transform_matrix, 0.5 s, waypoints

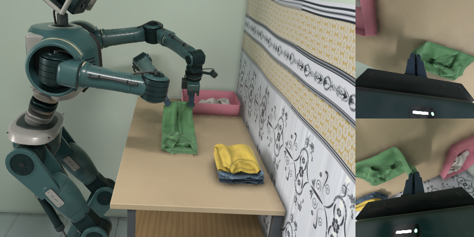R 417 90 133, 51 21 -83, 2 97 25, 3. L 516 88 132, 1 25 -97, -3 -97 -25, 3. Base. Camera 340 -1390 646, 8 93 -37, 100 -6 6
right matrix: -0.860 0.022 0.510 0.417 0.148 0.967 0.208 0.090 -0.488 0.254 -0.835 0.133; gripper: 0.003
left matrix: 1.000 -0.028 0.012 0.516 -0.030 -0.967 0.254 0.088 0.005 -0.254 -0.967 0.132; gripper: 0.003
base: 0.000 0.000 0.000

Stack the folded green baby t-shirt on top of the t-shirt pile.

right matrix: -0.861 0.024 0.509 0.415 0.193 0.940 0.282 0.051 -0.472 0.340 -0.813 0.143; gripper: 0.000
left matrix: 0.999 -0.032 0.018 0.513 -0.036 -0.937 0.349 0.048 0.005 -0.349 -0.937 0.143; gripper: 0.001
